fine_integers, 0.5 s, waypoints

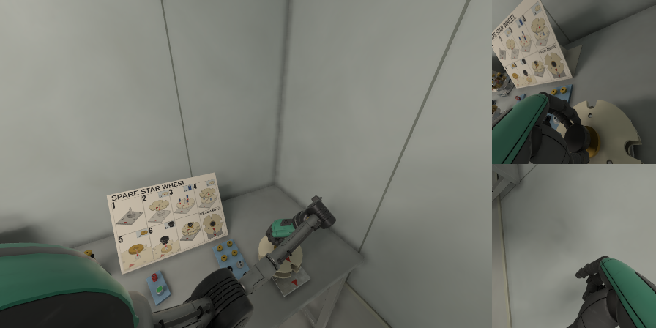R 212 -567 1134, 17 -33 -93, 98 15 13, 64, tips 15 -7 124, 15 101 125, 6 44 74, -10 41 66, -21 39 60. L 523 129 960, 1 0 -100, -1 -100 0, 37, tips 15 -20 125, 24 -72 126, 6 -72 125, -10 -40 66, -21 -39 60. Base. Head 28 25. Camera 87 43 1488, 80 42 -43, 47 -88 -1
21162,-56684,113357,18312,20884,-1936,6443,1544,-709,12444,1476,10089,12522,616,4378,7411,-975,4056,6568,-2116,3888,5964,52254,12901,96047,31405,-101,107,3730,1510,-1973,12453,2371,-7174,12550,626,-7232,12538,-985,-4010,6623,-2126,-3901,5953,0,0,0,4876,4358

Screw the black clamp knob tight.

21158,-56643,113377,18309,20881,-1940,6444,1537,-789,12422,1478,10125,12499,617,4380,7421,-978,4057,6488,-2091,3881,5968,52350,12816,96039,28423,-13313,247,1880,1957,-6439,10671,2157,-5024,11855,588,-5143,11714,-980,-4004,6097,-2027,-4009,5429,-3,10,0,4872,4357
